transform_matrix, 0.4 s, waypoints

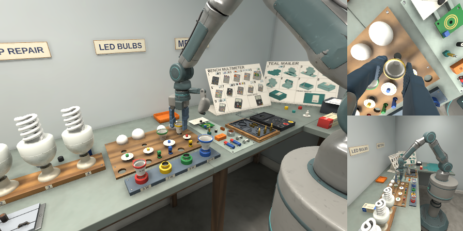R 560 139 47, 1 0 -100, -82 -58 -1, 43. Base. Camera -42 502 385, 82 -43 -37, -48 -87 -6
matrix: 0.578 -0.816 0.006 0.560 -0.816 -0.578 0.003 0.139 0.001 -0.007 -1.000 0.047; gripper: 0.043
base: 0.000 0.000 0.000

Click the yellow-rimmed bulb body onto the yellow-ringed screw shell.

matrix: 0.578 -0.816 -0.014 0.441 -0.816 -0.578 -0.005 0.243 -0.004 0.015 -1.000 0.074; gripper: 0.031
